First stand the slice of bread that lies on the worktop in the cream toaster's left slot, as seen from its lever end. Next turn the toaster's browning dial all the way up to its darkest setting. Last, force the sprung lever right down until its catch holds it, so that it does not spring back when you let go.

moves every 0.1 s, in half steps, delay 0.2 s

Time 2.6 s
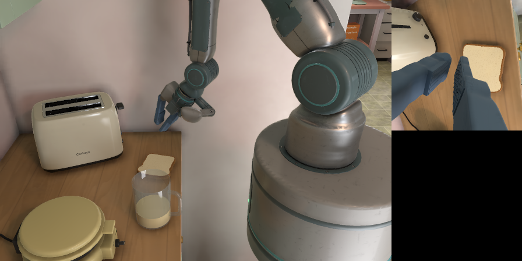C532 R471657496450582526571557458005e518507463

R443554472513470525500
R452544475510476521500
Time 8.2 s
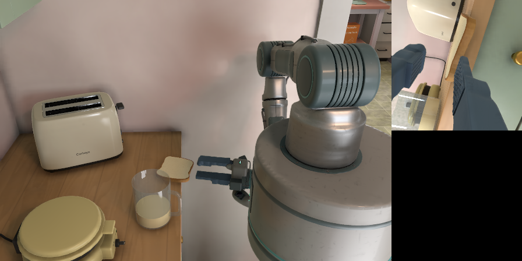C532 R501689478402501517501600500041e563604507

hold
hold
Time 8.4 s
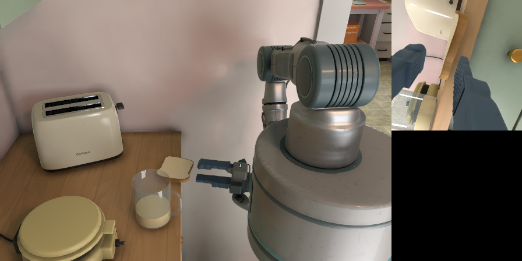C532 R501691478401500517500600500041e563606506

hold
R496502499
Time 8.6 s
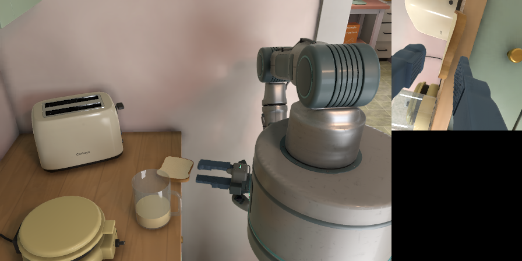C532 R501691478401500517500600500041e563607506

R487502501502498500500
R476500507
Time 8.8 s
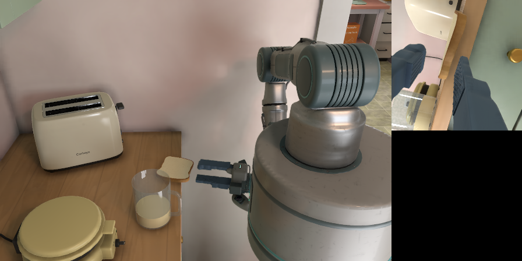C532 R501691478402500517500600500041e563607506

R467500511500496498500
R460500511
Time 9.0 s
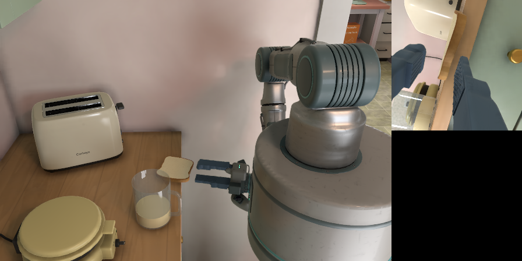C532 R500691479401500517500600500041e561606506

R460498511500496500493
R470494507
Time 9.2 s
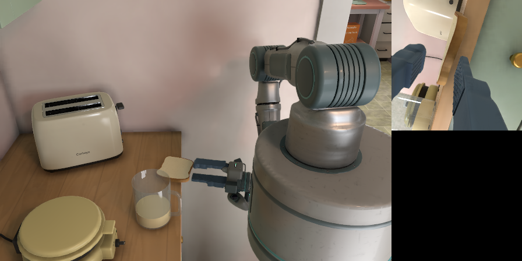C532 R497691480401500516500600500041e556605506

R478490505500498500470
R492490500
